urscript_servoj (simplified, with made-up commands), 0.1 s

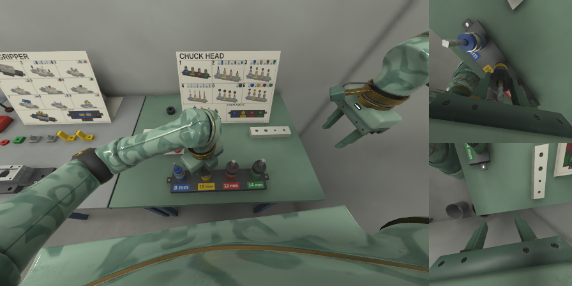R joints 70 88 -60 131 -126 116 95, 321 -378 215, 0 0 -100, 100 -1 0, 58. L joints 57 10 -72 117 120 -150 -170, 311 -1 106, 0 0 -100, 56 -83 0, 40. Torso joints 380. Base. Camera 122 -9 543, 54 -7 -84, -12 -99 0
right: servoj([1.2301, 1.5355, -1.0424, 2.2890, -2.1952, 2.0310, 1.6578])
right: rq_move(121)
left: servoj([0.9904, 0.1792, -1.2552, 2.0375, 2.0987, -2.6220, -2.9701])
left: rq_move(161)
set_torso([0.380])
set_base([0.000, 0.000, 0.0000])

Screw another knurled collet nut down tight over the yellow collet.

right: servoj([1.2297, 1.5365, -1.0425, 2.2900, -2.1945, 2.0298, 1.6583])
left: servoj([0.9930, 0.1786, -1.2569, 2.0393, 2.1022, -2.6219, -2.9745])
left: rq_move(182)
set_base([0.000, 0.000, -0.0002])
